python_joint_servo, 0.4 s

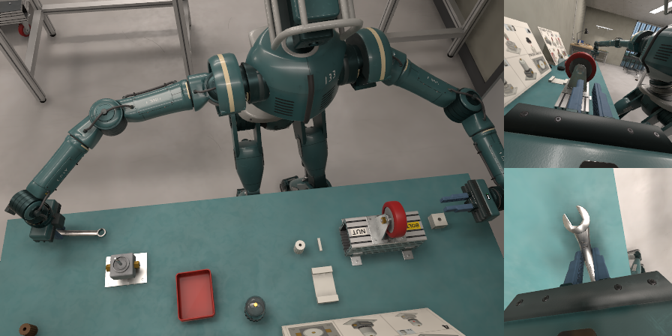R joints 57 90 -75 42 -77 78 55, 246 -777 33, 0 0 -100, -97 25 0, 18. L joints 62 56 -67 54 -12 101 -100, 490 307 177, -12 -99 3, -99 12 -2, 17. Torso joints 330. Base. Camera 778 -345 1204, -45 14 -88, 25 97 2
right.servo_j([0.999, 1.565, -1.309, 0.725, -1.342, 1.364, 0.959])
right.gripper.move(0.018)
left.servo_j([1.089, 0.973, -1.173, 0.946, -0.214, 1.757, -1.749])
left.gripper.move(0.017)
torso.move(0.330)
base.move(0.000, 0.000, 0.000)

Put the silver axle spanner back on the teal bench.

right.servo_j([0.977, 1.555, -1.325, 0.717, -1.314, 1.338, 0.954])
right.gripper.move(0.000)
